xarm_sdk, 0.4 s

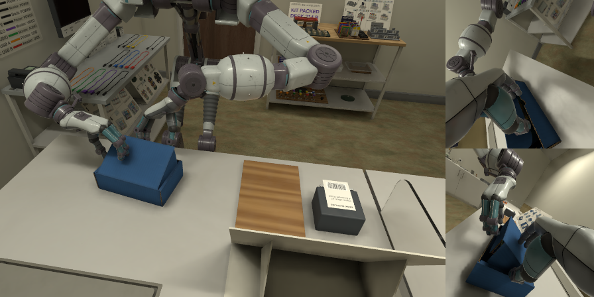R 706 -76 108, 10 41 -91, 21 88 42, 68, tips 22 14 153, 30 102 155, 6 102 154. L 625 40 103, 49 -1 -87, 20 98 10, 69, tips 21 -14 154, 30 -102 155, 6 -104 155. Base. Camera 1353 363 681, -79 -11 -61, -16 99 3
right.set_servo_cartesian([706.4, -75.5, 108.5, 155.3, -0.1, 166.5])
right.set_gripper_position(484)
right.move_thumb(21.9, 13.7, 153.5)
right.move_index(29.5, 102.2, 154.9)
right.move_middle(6.3, 101.5, 154.3)
left.set_servo_cartesian([625.3, 39.9, 102.6, 173.3, 28.7, 165.4])
left.set_gripper_position(491)
left.move_thumb(21.4, -14.0, 153.6)
left.move_index(29.8, -102.4, 154.7)
left.move_middle(5.8, -104.0, 154.8)
base.move(0.0, 0.0, 0.0)

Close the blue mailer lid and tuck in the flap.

right.set_servo_cartesian([703.7, -71.8, 94.5, 160.4, -0.6, 169.5])
right.set_gripper_position(567)
right.move_thumb(22.9, 1.7, 153.4)
right.move_index(29.9, 101.8, 155.0)
right.move_middle(6.1, 100.8, 154.3)
left.set_servo_cartesian([624.1, 40.7, 91.1, 173.3, 28.5, 165.5])
left.set_gripper_position(494)
left.move_thumb(22.0, -14.7, 153.6)
left.move_index(29.8, -102.5, 154.7)
left.move_middle(4.9, -104.2, 154.9)
base.move(0.0, -0.1, 0.0)
